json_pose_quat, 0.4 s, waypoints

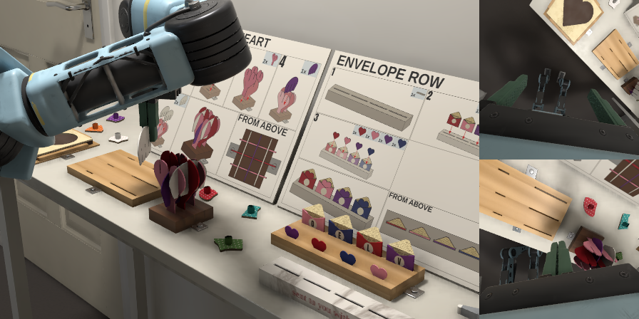R 423 -347 931, -1 0 -100, 14 -99 0, 1. L 431 25 1129, 0 0 -100, 0 -100 0, 110. Base. Camera -748 -885 1400, 88 28 -38, 30 -95 -1
{"right": {"position": [0.423, -0.347, 0.931], "rotation": [0.002, -0.997, -0.071, 0.006], "gripper": 0.001}, "left": {"position": [0.431, 0.025, 1.129], "rotation": [0.001, 1.000, 0.000, 0.000], "gripper": 0.110}, "base": [0.000, 0.000, 0.000]}

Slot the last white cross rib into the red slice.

{"right": {"position": [0.413, -0.404, 0.966], "rotation": [0.003, -0.989, 0.145, 0.005], "gripper": 0.000}}
